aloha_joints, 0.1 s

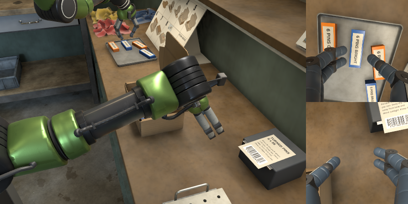R joints -7 -7 110 42 -72 84, 523 -98 123, 50 6 -86, 0 -100 -7, 60, tips 0 -39 145, 12 37 146, -12 38 146. L joints 51 22 70 23 -61 128, 469 662 67, -6 13 -99, 99 12 -4, 36, tips 0 27 145, 12 -26 147, -12 -26 147. Torso joints 757. Base. Camera 247 -534 554, 23 77 -60, 96 -29 0
[0.884, 0.386, 1.227, 0.409, -1.067, 2.228, 0.28, 0.000, 0.027, 0.145, 0.012, -0.026, 0.147, -0.012, -0.026, 0.147, -0.114, -0.129, 1.923, 0.742, -1.249, 1.472, 0.47, 0.000, -0.039, 0.145, 0.012, 0.037, 0.146, -0.012, 0.038, 0.146, 0.757, 0.000, 0.000, 0.000]

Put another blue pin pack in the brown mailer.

[0.882, 0.384, 1.209, 0.413, -1.047, 2.214, 0.28, 0.000, 0.027, 0.145, 0.012, -0.026, 0.147, -0.012, -0.026, 0.147, -0.114, -0.128, 1.922, 0.741, -1.249, 1.472, 0.48, 0.000, -0.039, 0.145, 0.012, 0.038, 0.146, -0.012, 0.038, 0.146, 0.757, 0.000, 0.000, 0.000]
